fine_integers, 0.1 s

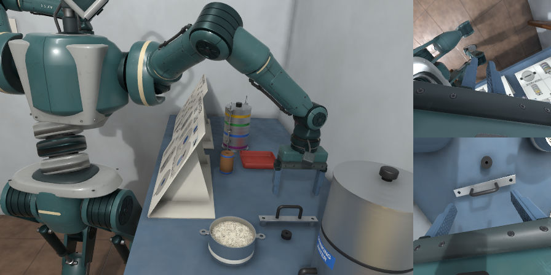R -62 -642 120, 1 0 -100, -16 99 -1, 99. L 281 110 321, -1 0 -100, 80 -59 -1, 18. Base. Camera -739 -478 521, 92 11 -38, 14 -99 5
-6159,-64160,12017,-2541,31188,-82,9860,28130,10985,32078,-27999,-14121,65,1778,0,0,0

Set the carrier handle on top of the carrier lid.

-6140,-64106,11497,-2546,31208,-60,9860,28108,10991,32097,-28002,-14122,64,1778,9,0,-1
